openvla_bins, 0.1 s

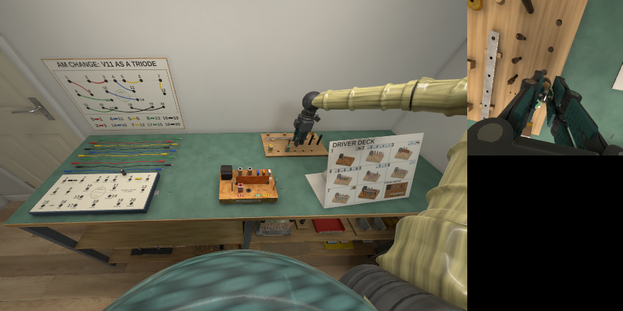R 359 -84 903, 1 70 72, 2 72 -70, 17. Base. Camera 680, 0 -71 -71

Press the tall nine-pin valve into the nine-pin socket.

118 126 112 128 128 128 1 128 128 128
